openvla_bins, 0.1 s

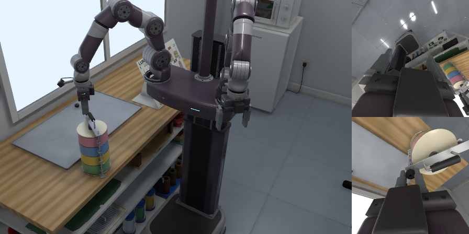R -398 -32 1621, -4 83 55, 24 55 -80, 25. L 208 28 1372, -4 83 56, -97 10 -22, 94. Base. Camera 1174, 4 -83 -56

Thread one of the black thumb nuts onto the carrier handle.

128 129 129 127 146 140 0 128 128 128 128 128 128 255 128 128 128
